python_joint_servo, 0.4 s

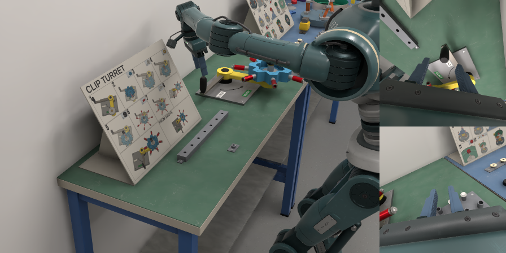R joints 74 106 -119 131 -38 -45 -56, 383 -462 98, 92 -23 -32, -25 -97 -5, 24. L joints 94 6 -98 47 -68 87 -89, 565 20 141, -17 -19 -97, 77 -64 -1, 57. Torso joints 412. Base. Camera -219 1357 798, 46 -74 -50, -85 -53 1
right.servo_j([1.288, 1.845, -2.074, 2.287, -0.664, -0.785, -0.973])
right.gripper.move(0.024)
left.servo_j([1.637, 0.101, -1.709, 0.822, -1.178, 1.525, -1.561])
left.gripper.move(0.057)
torso.move(0.412)
base.move(0.000, 0.000, 0.000)

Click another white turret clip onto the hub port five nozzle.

right.servo_j([1.273, 1.834, -2.136, 2.200, -0.866, -0.735, -0.865])
left.servo_j([1.628, 0.097, -1.712, 0.815, -1.186, 1.508, -1.559])
